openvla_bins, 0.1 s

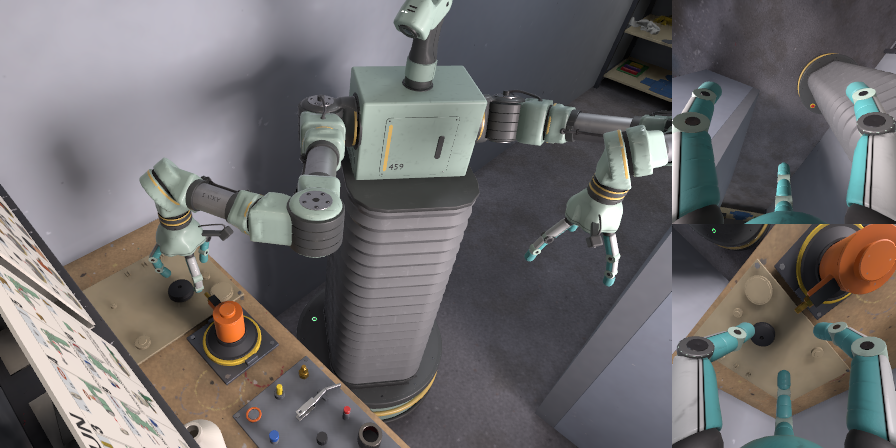R -311 101 1017, -5 72 69, -46 60 -66, 76, tips 0 -46 147, 40 23 147, -40 23 147. L 458 56 939, -5 72 70, -99 5 -13, 142, tips 0 82 147, 71 -41 147, -71 -41 147. Base. Camera 929, 5 -72 -69

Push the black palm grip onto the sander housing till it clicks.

119 131 142 128 127 127 136 128 128 128 128 128 128 128 128 128 128 128 128 128 128 128 255 128 128 128 128 128 128 128 128 128 128 128 128
